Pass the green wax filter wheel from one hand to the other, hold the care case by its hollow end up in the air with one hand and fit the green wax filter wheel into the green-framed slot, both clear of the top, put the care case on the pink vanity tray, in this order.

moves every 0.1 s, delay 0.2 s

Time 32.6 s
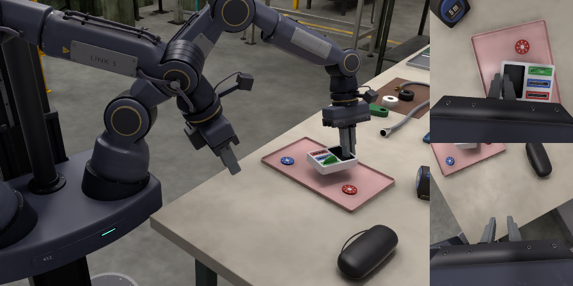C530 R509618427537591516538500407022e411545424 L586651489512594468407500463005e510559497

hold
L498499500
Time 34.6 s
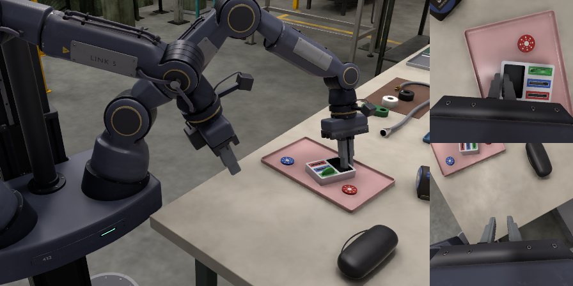C530 R509618427537591516538500407022e411545424 L586659488511594468407499464005e513563497

hold
hold
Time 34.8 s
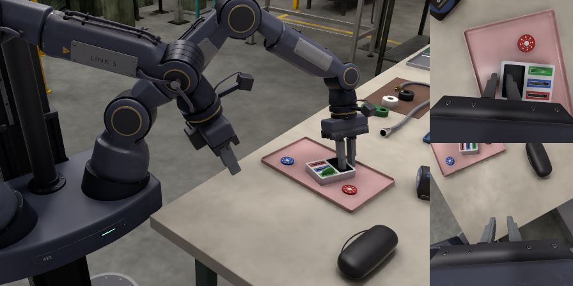C530 R509618427537591516538500407022e411545424 L586659488511594468407499464024e513563497

L499497500
L499493500
L498487501
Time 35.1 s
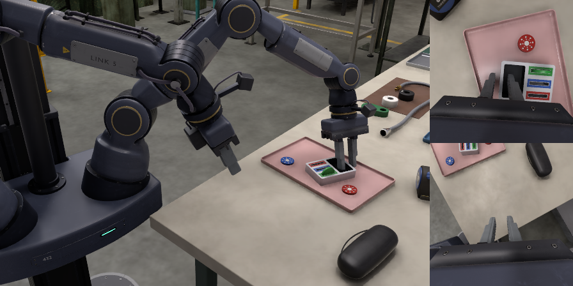C530 R509618427537591516538500407022e411545424 L586659488511594468407499464024e513563497

L496480502
L493473502
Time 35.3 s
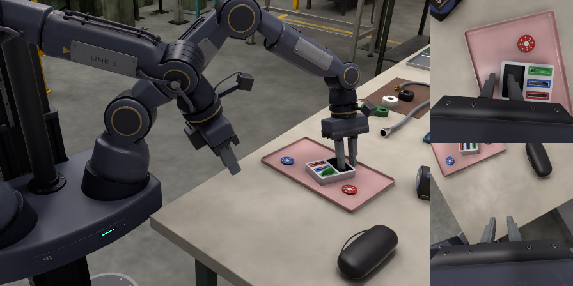C530 R509618427537591516538500407022e411545424 L586658488511594468407499464024e513562497

L488466502
L484463502
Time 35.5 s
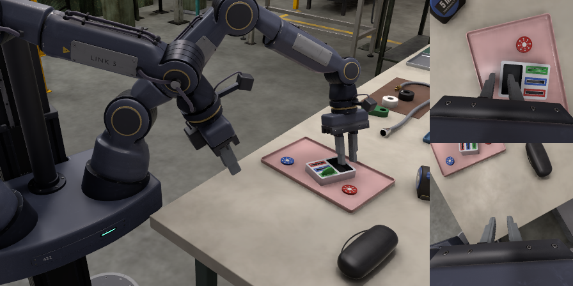C530 R509618427537591516538500407022e411545424 L586654489511594468407499464024e511561497

L481462502
L482468502
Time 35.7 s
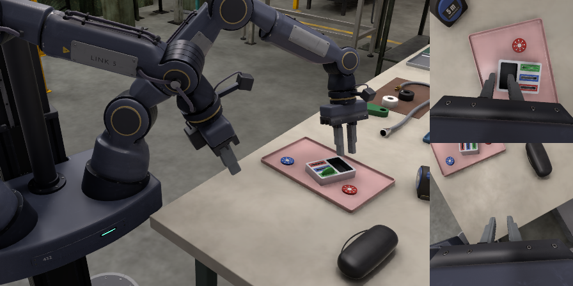C530 R509618427537591516538500407022e411545424 L584648489511594468407499464024e507557498

L487477501
L492488501
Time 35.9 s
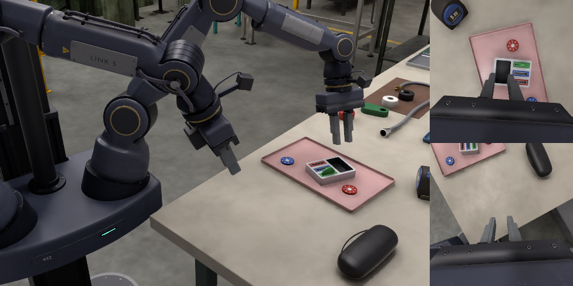C530 R509618427537591516538500407022e411545424 L580640489512594468407499464024e502553498

hold
hold
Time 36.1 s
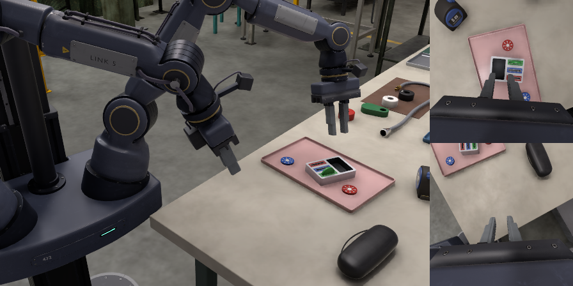C530 R509618427537591516538500407022e411545424 L577634490512594468407499464024e498550498

hold
hold
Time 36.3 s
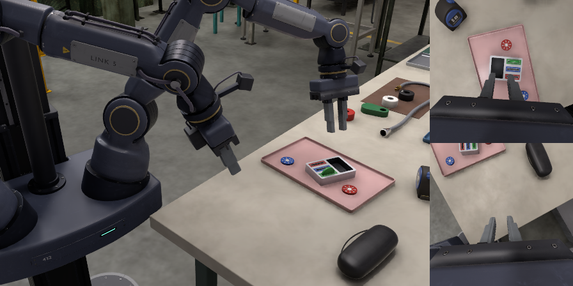C530 R509618427537591516538500407022e411545424 L577633490511594468407499464024e497549499

hold
hold
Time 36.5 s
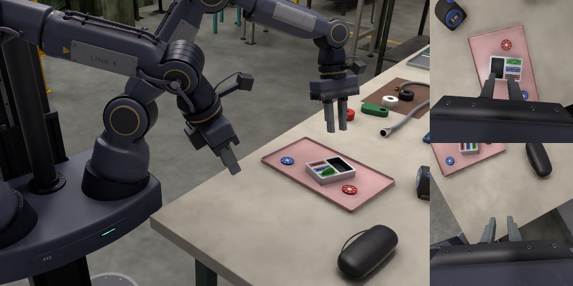C530 R509618427537591516538500407022e411545424 L577633490511594468407499464024e497550499

hold
hold
